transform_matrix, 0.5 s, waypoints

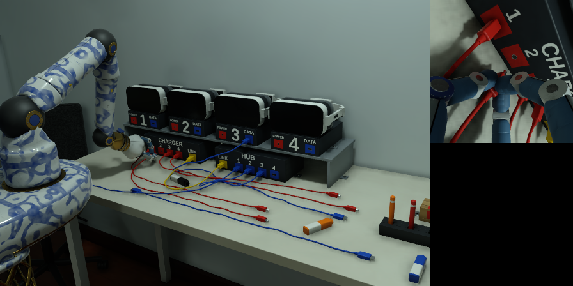R 614 114 32, 85 -1 -52, 26 -86 43, 3, tips 0 -13 145, 2 0 140, -12 6 145. Base. Camera -526 -1036 612, 76 56 -33, 58 -81 -6
matrix: 0.455 0.259 0.852 0.614 0.503 -0.864 -0.006 0.114 0.734 0.432 -0.524 0.032; gripper: 0.003; thumb: 0.000 -0.013 0.145; index: 0.002 0.000 0.140; middle: -0.012 0.006 0.145
base: 0.000 0.000 0.000

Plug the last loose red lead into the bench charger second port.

matrix: 0.454 0.261 0.852 0.619 0.504 -0.864 -0.004 0.114 0.735 0.431 -0.524 0.033; gripper: 0.000; thumb: -0.001 -0.008 0.143; index: 0.006 0.003 0.142; middle: -0.006 0.001 0.142
